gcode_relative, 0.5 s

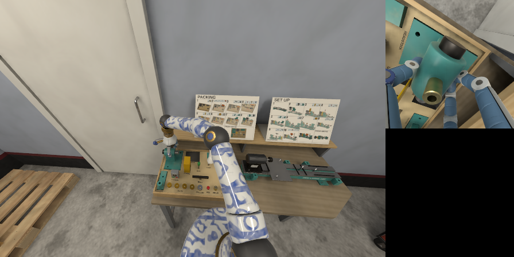R 565 337 120, 1 0 -100, 100 1 1, 28, tips 0 -52 146, 4 5 146, -6 5 146. Base. Head 4 42. Camera 25 158 812, 74 5 -67, 7 -100 0

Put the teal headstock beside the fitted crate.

G91 G1 X0.4 Y0.7 Z-5.2 A-0.1 B0.4 C0.0 S40.3
